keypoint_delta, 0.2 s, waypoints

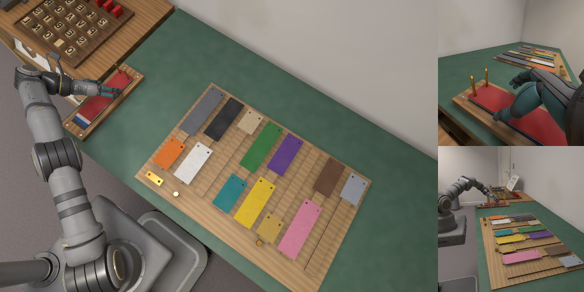R -336 799 495, 38 76 53, 88 -11 -47, 65, tips 12 0 104, 17 78 106, 3 78 105. Base. Camera 1702, 4 94 34, 100 -4 0

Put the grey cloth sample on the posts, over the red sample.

R546480492496498505505497502t500500500i500500500m500500500 B500500500
